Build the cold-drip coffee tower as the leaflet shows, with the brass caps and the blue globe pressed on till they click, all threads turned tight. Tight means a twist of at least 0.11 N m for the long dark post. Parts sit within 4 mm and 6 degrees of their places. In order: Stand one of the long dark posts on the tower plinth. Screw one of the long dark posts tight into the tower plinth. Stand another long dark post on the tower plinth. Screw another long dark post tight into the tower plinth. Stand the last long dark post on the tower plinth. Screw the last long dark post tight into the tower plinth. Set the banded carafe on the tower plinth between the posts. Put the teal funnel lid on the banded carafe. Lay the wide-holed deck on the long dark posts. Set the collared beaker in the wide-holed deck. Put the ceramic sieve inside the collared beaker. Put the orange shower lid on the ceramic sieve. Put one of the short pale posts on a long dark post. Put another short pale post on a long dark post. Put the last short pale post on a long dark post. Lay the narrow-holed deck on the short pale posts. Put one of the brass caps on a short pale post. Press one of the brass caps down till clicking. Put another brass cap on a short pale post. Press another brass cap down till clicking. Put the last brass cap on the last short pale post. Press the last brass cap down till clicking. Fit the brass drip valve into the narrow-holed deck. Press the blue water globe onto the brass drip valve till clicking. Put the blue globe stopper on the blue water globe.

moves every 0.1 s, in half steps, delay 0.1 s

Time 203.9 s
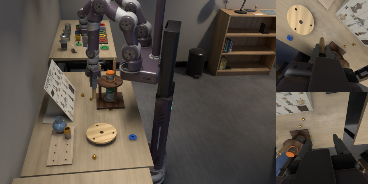C531 R410686721501600500478500598074e463586706 L440707605499600499442500581021e456582603

L534458609502502499500
L534456609502502499500
L535458609
L535458609503502498500
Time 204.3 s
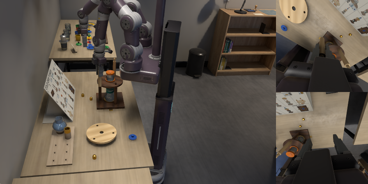C531 R410686721501600500478500598074e463587706 L448697631499600499443500582021e468575615

L535456609
L534456609502502499500
L533458608
L532460602501502497500
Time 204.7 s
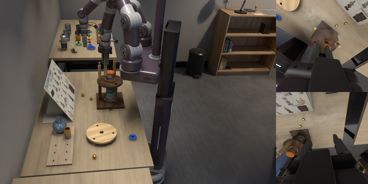C531 R410686721501600500478500598074e463587706 L456688655499600499444500583021e478572623

L527468581
L520476556
L511486528
hold
